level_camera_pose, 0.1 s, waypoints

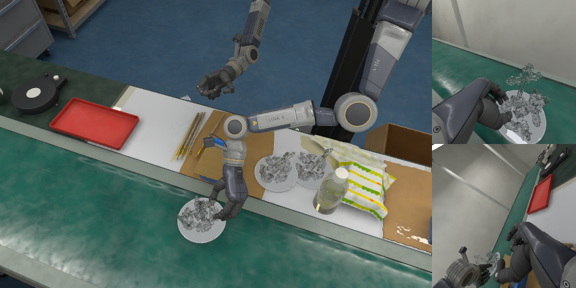R -8 758 750, 3 -6 -100, -99 11 -4, 28, tips 16 17 106, 16 77 107, 6 44 74, -10 40 66, -21 39 59. L -12 856 403, -52 78 -33, -49 5 87, 21, tips 15 -29 124, 22 -64 126, 4 -66 125, -12 -60 121, -28 -60 109. Camera 934, -1 81 59, 100 1 0
R498689437503494400401511496028t500500500i500500500m500500500r500500500l500500500 L497714351448578467451505587021t500500500i500500500m500500500r500500500l500500500

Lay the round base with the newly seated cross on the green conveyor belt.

Rr500500499 L496723348448578466451505587007t502484495i499510497m500505498
